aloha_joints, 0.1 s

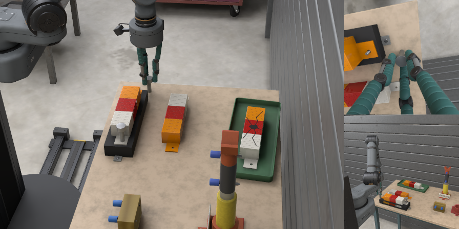R joints 6 -36 34 130 -5 19 -8, 465 125 54, -1 0 -100, -55 83 0, 24. Torso joints 727. Base. Camera 771 -1343 1084, -12 78 -62, 99 14 -2
[0.112, -0.633, 0.588, 2.266, -0.087, 0.340, -0.148, 0.19, 0.727, 0.000, 0.000, 0.000]

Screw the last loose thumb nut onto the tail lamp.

[0.112, -0.633, 0.570, 2.266, -0.092, 0.360, -0.161, 0.11, 0.727, 0.000, 0.000, 0.000]
